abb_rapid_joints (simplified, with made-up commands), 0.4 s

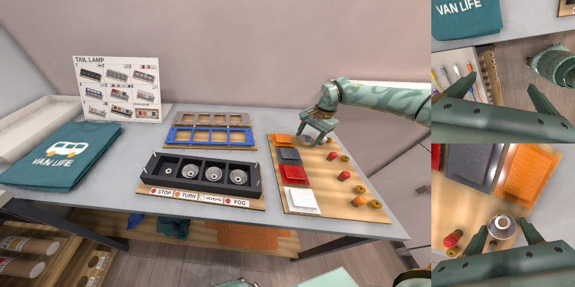R joints 114 65 -116 74 -107 89 -125, 541 -511 815, -1 0 -100, 97 26 0, 68. L joints 113 83 -77 110 153 -141 42, 425 444 994, 0 0 -100, -66 -75 0, 110. Torso joints 208. Base. Head -14 46. Camera 204 -20 1242, 68 -17 -72, -25 -97 0
T_ROB_R: MoveAbsJ [113.8,65.4,-116.3,74.2,-107.1,88.6,-124.5], v10, fine, tool0;
T_ROB_R: g_MoveTo 68.4;
T_ROB_L: MoveAbsJ [112.7,83.1,-77.0,110.1,153.2,-141.2,42.1], v10, fine, tool0;
T_ROB_L: g_MoveTo 110.0;
Set_torso [208.2];
Set_base [0.0,0.0,0.0];
Set_head [-14.3,45.6];

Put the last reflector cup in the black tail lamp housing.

T_ROB_R: MoveAbsJ [114.0,65.8,-116.2,74.9,-107.5,88.4,-124.1], v10, fine, tool0;
T_ROB_R: g_MoveTo 52.4;
Set_base [-0.1,-0.1,0.0];
